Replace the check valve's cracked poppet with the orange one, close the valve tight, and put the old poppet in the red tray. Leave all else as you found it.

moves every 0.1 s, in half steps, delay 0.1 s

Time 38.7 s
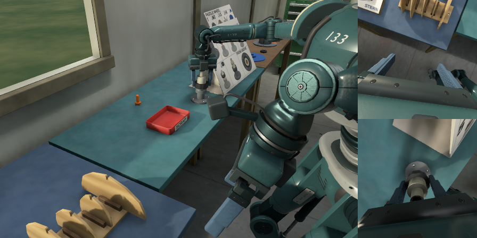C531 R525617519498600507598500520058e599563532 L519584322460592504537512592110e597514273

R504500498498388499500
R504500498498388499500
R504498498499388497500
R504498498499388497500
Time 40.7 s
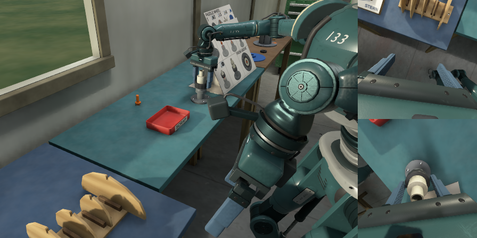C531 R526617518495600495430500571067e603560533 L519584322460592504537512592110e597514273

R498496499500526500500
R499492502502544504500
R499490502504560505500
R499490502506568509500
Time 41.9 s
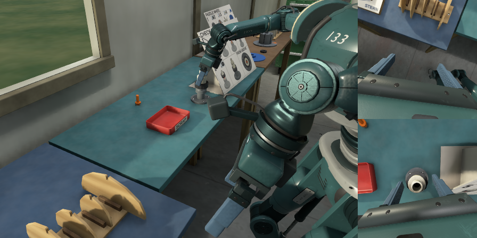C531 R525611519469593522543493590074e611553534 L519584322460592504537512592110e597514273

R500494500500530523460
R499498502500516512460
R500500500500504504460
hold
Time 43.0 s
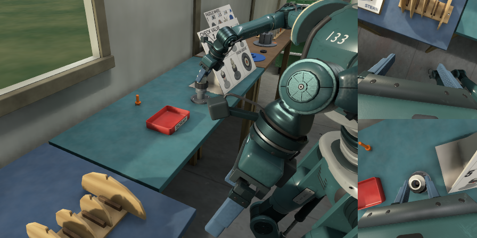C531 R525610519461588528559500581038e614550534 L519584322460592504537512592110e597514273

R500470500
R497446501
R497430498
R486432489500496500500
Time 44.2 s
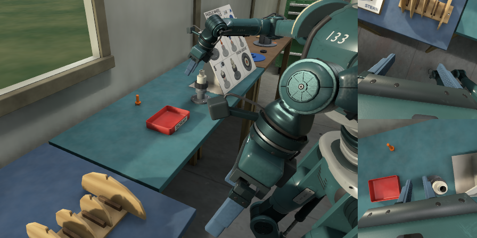C531 R512599509458588523547500588028e600560533 L519583322460592504537512592110e597514273

R507480507500504500536
R526472523500508500500
R545474537500514500500
R555484544500516500500
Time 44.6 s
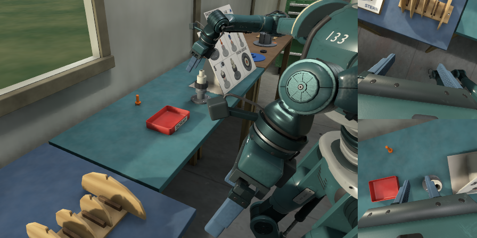C531 R515595512458588524551500586044e602558533 L519584322460592504537512592110e597514273

R554496543500516500500
R536508529500512500500
R518516513
R505516503
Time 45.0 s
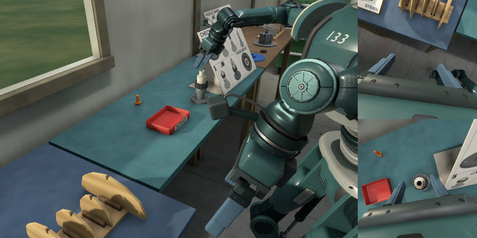C531 R524594519461588528559501581064e614548534 L519583322460592504537512592110e597514273

R501510503
hold
hold
hold
R500514500
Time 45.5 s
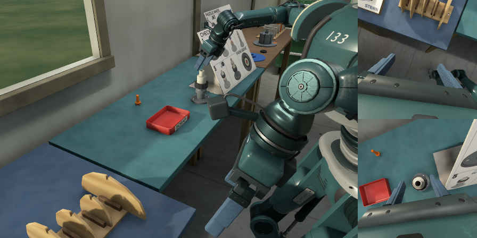C531 R524596519461588528559500581064e615548534 L519584322460592504537512592110e597514273

R500532500
R500552500
R498560499
R499552497
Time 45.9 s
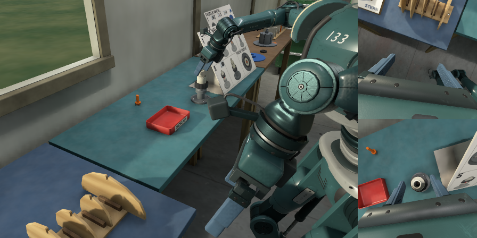C531 R524604519461588528559500581064e614548534 L519584322460592504537512592110e597514273

R501536498
R500518500
R500506500
hold
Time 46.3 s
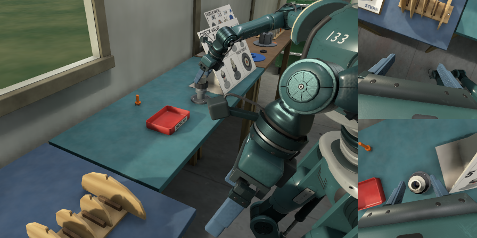C531 R524610519461588528559500581064e613550534 L519583322460592504537512592110e597514273

R502498501501500498464
hold
hold
hold
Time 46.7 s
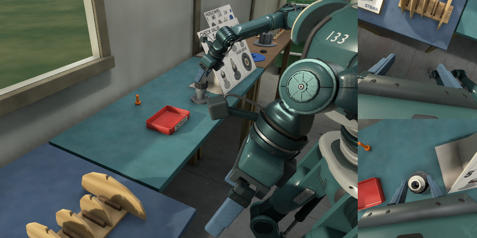C531 R524610519462588529559500581042e613551534 L519584322460592504537512592110e597514273

hold
hold
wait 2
R500488500
R500470500
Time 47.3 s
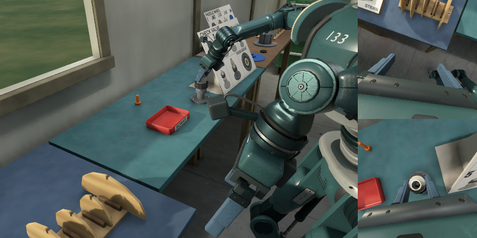C531 R524609519462588529559500581038e613550534 L519584322460592504537512592110e597514273

R499446502
R497430498
R483408489502496504500
R466412474505490508500
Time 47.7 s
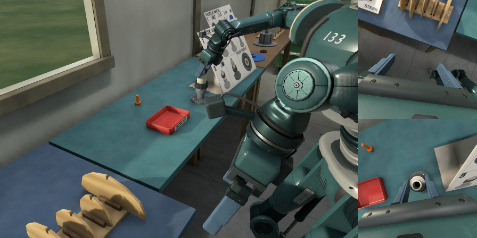C531 R524603520464589527559499581038e613550534 L518583323460592504537512592110e597514273

R451472453501484503500
R445514459500484500500
R469516478
R493502493
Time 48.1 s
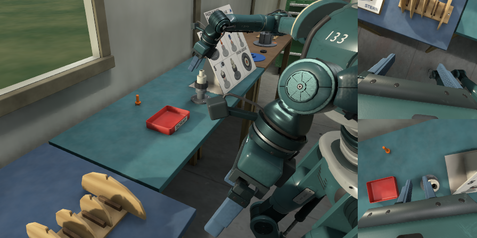C531 R514596512459588524551500586028e604557534 L519584322460592504537512592110e597514273

hold
hold
R506496506495502492500
R517490511489504484540
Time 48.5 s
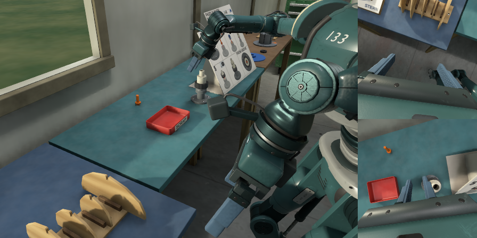C531 R515596512460589524551500586028e603558533 L519584322460592504537512592110e597514273

R525494516484506476540
R531504519482508472540
R531514522480510468536
R532524520480510468500
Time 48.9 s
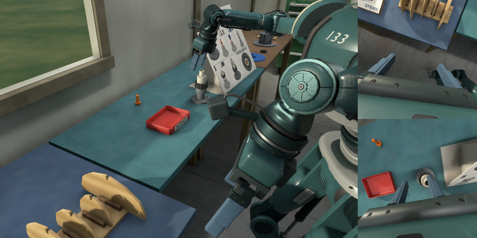C531 R520595515476596515555501584054e602558533 L519584322460592504537512592110e597514273

R527546517482508472500
R523566512487506480500
R515576507493502489500
R507572504
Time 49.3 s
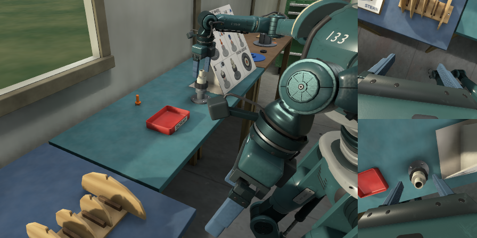C531 R525606518493600504559500581076e601559533 L519584322460592504537512592110e597514273

R502556501
R501538498500500500500
R500518500
hold
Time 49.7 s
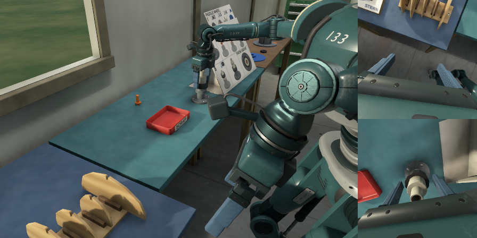C531 R525617519494600504559500581076e602562533 L519583322460592504537512592110e597514273

hold
R500500500500500500471
hold
hold
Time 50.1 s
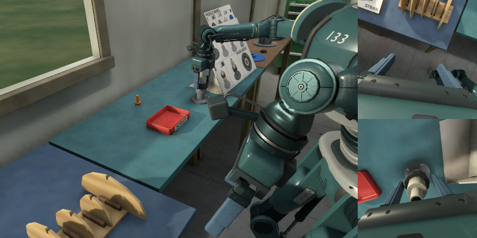C531 R525617519494600504559500581068e602562533 L519584322460592504537512592110e597514273

hold
hold
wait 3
R500498500500484500500
R500498500500464500500
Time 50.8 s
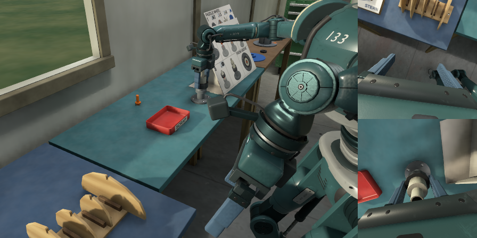C531 R525617518494600504558500581058e602562533 L519584322460592504537512592110e597514273

R500496500500442500500
R500496500500422500500
R500496500500400500500
R500494500500390500500
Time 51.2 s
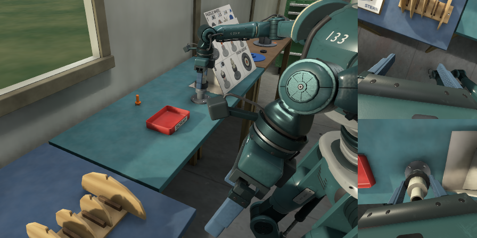C531 R525617518493600501519500598058e603561533 L519584322460592504537512592110e597514273

R500494500500384500500
R500492500500386500500
R500492500499408502500
R498492499497438501500
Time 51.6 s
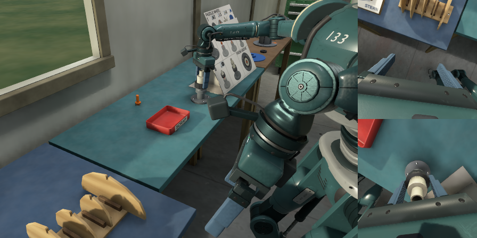C531 R525616518495600497447500585059e603561533 L519584322460592504537512592110e597514273

R498494499497466501500
R498496499500486500500
R500498500
R500500500
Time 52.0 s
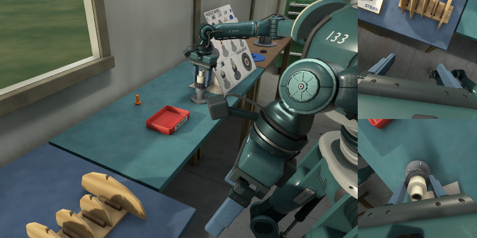C531 R525615518495600495430500572058e602561533 L519583322460592504537512592110e597514273

hold
R500496500
R500494500
R500492500
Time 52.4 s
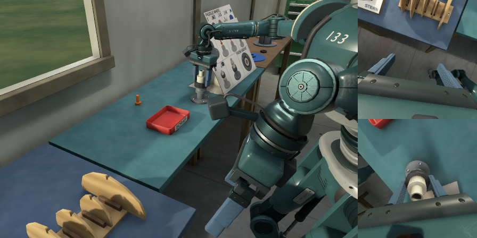C531 R525615518495600495430500572058e602561533 L519584322460592504537512592110e597514273

R500494500
hold
hold
hold
R500504500500492500500
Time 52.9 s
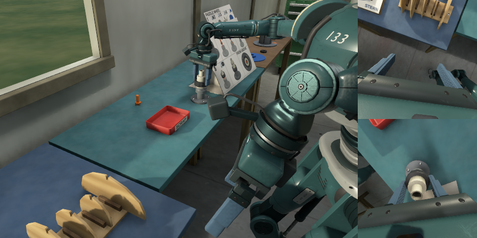C531 R525614518495600495430500572058e602560533 L519584322460592504537512592110e597514273

R500508500500482500500
R500510500500478500500
R500508500500478500510
R500504500500486500508
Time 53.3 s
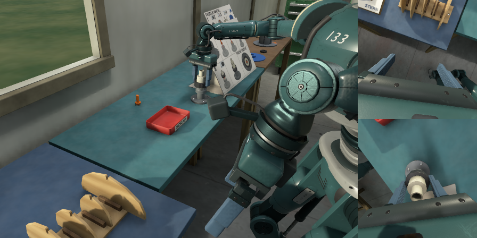C531 R525615518496600495424500565058e602561533 L519584322460592504537512592110e597514273

R500502500
hold
R500500500500502500508
R500498500500514500500
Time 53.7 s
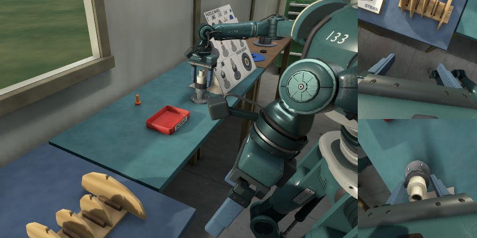C531 R525616518496600495420500560066e602561533 L519584322460592504537512592110e597514273

R500496500500528500500
R500494500502550504500
R499492502503566507500
R499490502505576510500
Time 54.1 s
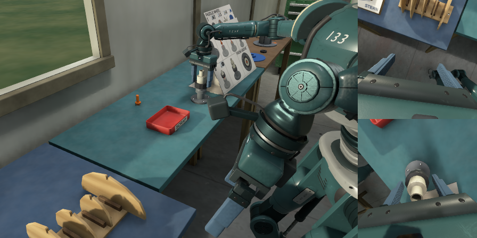C531 R525615518493600497438498578074e603560533 L519584322460592504537512592110e597514273

R499490502506576513500
R499492502506576518500
R498492503506576520500
R498490503506574525500
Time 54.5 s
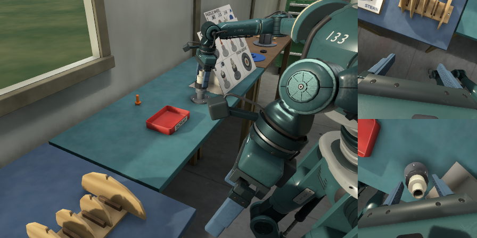C531 R525613519485599505481492598074e606558534 L519584322460592504537512592110e597514273

R496490502504572531500
R497490501503570537500
R499492502500564538500
R499494502499550532500
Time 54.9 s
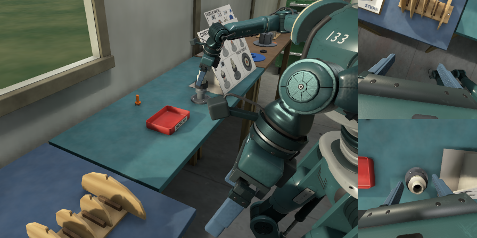C531 R524611519471594520534491594074e611554534 L519584322460592504537512592110e597514273

R499496502498534522460
R498498499499518513460
R500498500500506504460
R500500500500500500468
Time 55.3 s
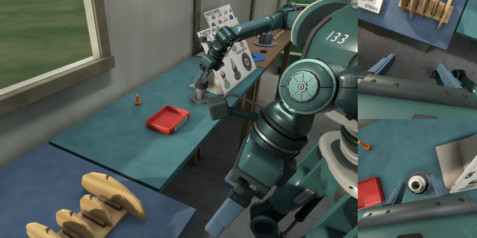C531 R524610519461587528559500581056e613551534 L519584322460592504537512592110e597514273

hold
hold
hold
hold
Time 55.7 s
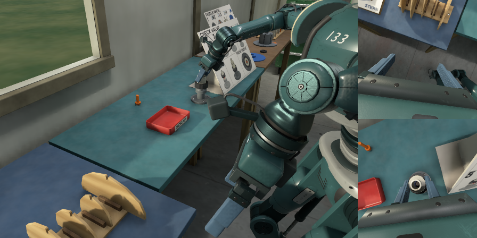C531 R524610519461588528559500581038e613551534 L519584322460592504537512592110e597514273

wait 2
R500490500
R500480500
R500474500
R500478500
R497480501
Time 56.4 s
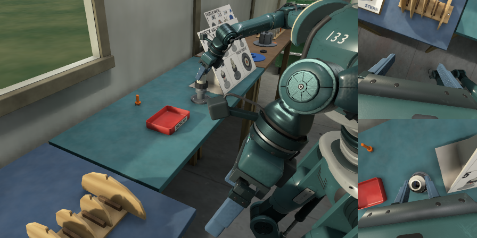C531 R524608519461588528559500581038e614550534 L519584322460592504537512592110e597514273

hold
hold
hold
hold
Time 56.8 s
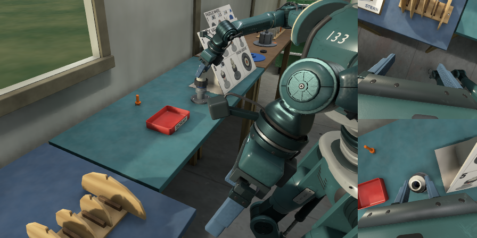C531 R524605519461588528559500581038e614550534 L519583322460592504537512592110e597514273

hold
R501502498
hold
R500502500
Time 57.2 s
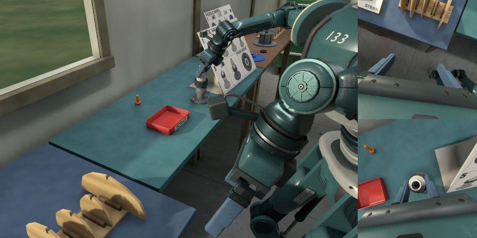C531 R524605519461588528559500581038e614550534 L519584322460592504537512592110e597514273

hold
hold
R500488500
R500474500
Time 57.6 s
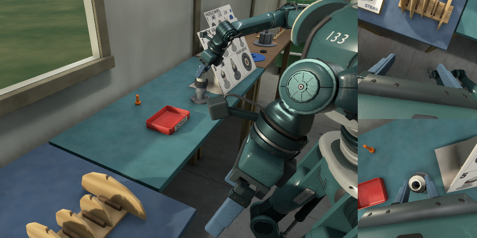C531 R524605519461588528559500581038e614550534 L519584322460592504537512592110e597514273

R500456500
R497446498
R481456486500496500500
R462476470500488500500
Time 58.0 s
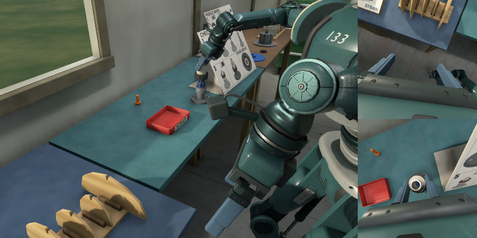C531 R524596519461588528558500581038e614549534 L519583322460592504537512592110e597514273

R443506455500482500500e436558493
R432532446500480500500
R435556445500480500500
R444574453500482500500
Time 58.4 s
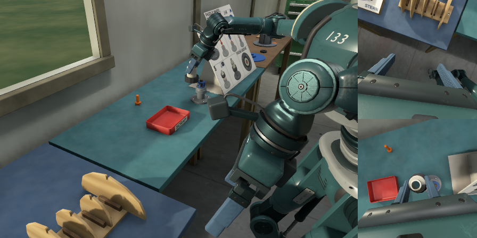C531 R512599509458588523548500588038e602560533 L519584322460592504537512592110e597514273

R460584466499486502500
R473586476499490502500
R485574486
R493556493
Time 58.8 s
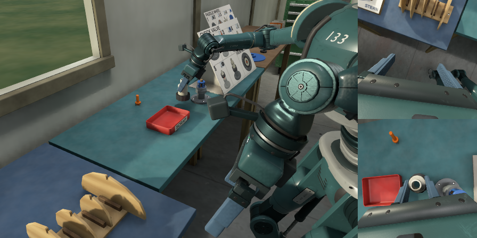C531 R503618503456588519539500592038e593572528 L519583322460592504537512592110e597514273

R498542499
R501536498
R500530500
R500524500
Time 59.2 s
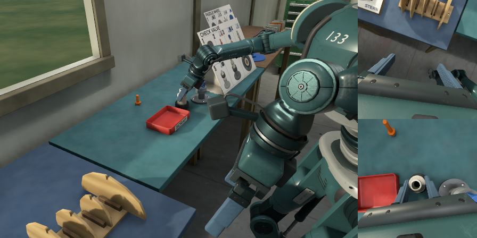C531 R503625502456588519539500592038e594575527 L519583322460592504537512592110e597514273

R502514501
hold
hold
R503508499500500500516
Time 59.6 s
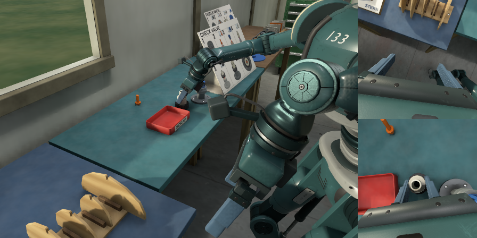C531 R503626502456588519540500592038e594575527 L519584322460592504537512592110e597514273

hold
R500504500
hold
R500496500
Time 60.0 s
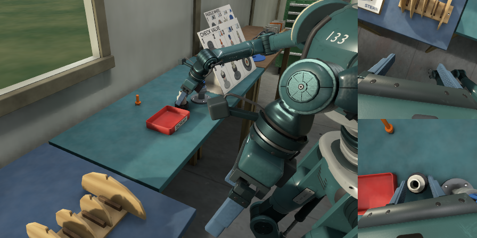C531 R503627502456588519540500592054e594576527 L519584322460592504537512592110e597514273

R500484500
R502466504
R515438514500504500500
R529418525499510497503
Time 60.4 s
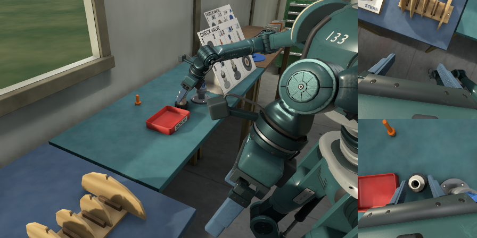C531 R504623503456588519540500592054e594574528 L519584322460592504537512592110e597514273

R548416540499516497500
R564426552499520497500
R576446559499522497500
R575466558499522497503
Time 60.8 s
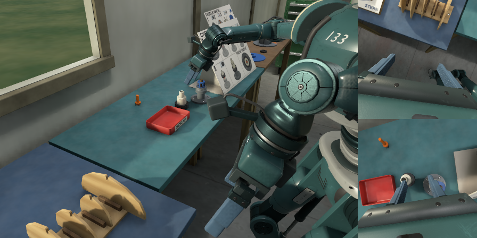C531 R515606512459588524550500586054e602563532 L519584322460592504537512592110e597514273

R555490541499516497503
R530506523498510499500
R513514510
R504510505
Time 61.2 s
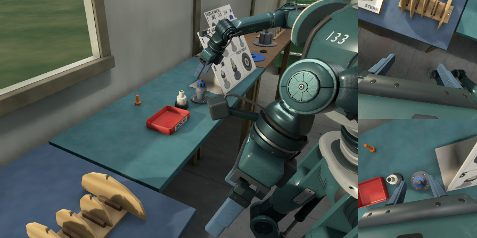C531 R524605519463589527559500581057e613550534 L519584322460592504537512592110e597514273

hold
hold
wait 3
R498498499
hold
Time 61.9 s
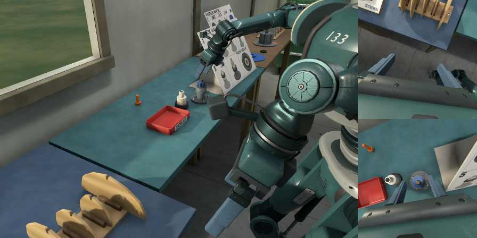C531 R525605519463589527559500581057e614550534 L519584322460592504537512592110e597514273

hold
hold
R500510500
R500524500
R501538498
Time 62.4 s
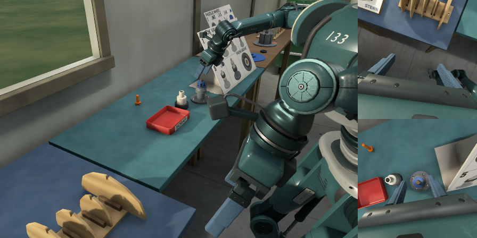C531 R524607519463589527559500581057e613551534 L519584322460592504537512592110e597514273

R500544500
R498538499
R499528497
hold
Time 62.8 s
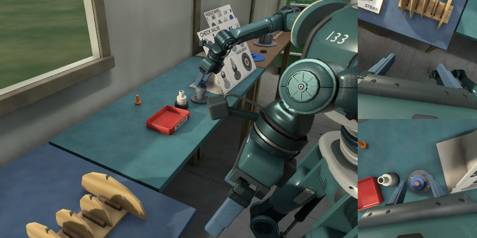C531 R524615519463589527559500581057e612553534 L519584322460592504537512592110e597514273

R502504501
hold
R500500500500498500464
hold
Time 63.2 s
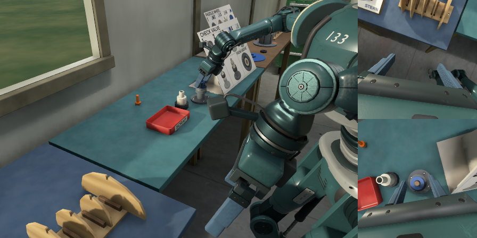C531 R524615519462589527559500581052e612553534 L519584322460592504537512592110e597514273

R500500500
hold
hold
hold
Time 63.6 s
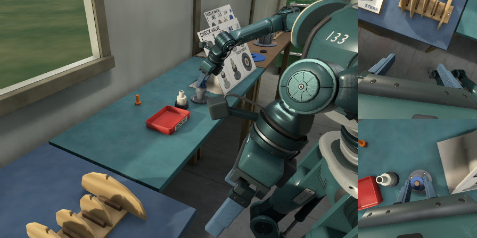C531 R524615519462589527558500581031e613553534 L519584322460592504537512592110e597514273

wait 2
R500488500
R500474500
R499452502
R499440497
R498452485500498500500
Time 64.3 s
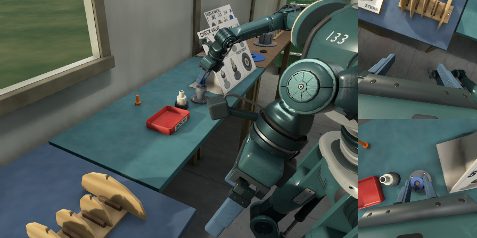C531 R524610519462589527558500581031e613551534 L519584322460592504537512592110e597514273

R496478469501492498500
R492516448501486498500
R490542433500482500500
R492562426499480502500
